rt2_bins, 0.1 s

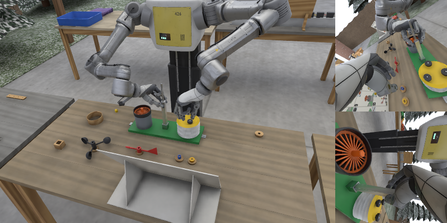R 493 55 173, -4 77 -63, -100 -2 3, 15, tips 16 32 134, 26 64 136, 7 64 135, -11 47 60. L 625 220 222, 0 0 -100, -26 97 0, 21, tips 15 -32 134, 26 -69 136, 7 -69 136, -11 -44 71. Base. Camera 1404 446 847, -75 -30 -59, -33 94 -7

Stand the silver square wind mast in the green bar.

0 128 129 125 128 128 128 254 128 128 128 128 128 128 128 128 128 128 128 128 128 128 128 128 128 128 203 128 128 128 128 128 128 128 128 128 128 128 128 128 128 128
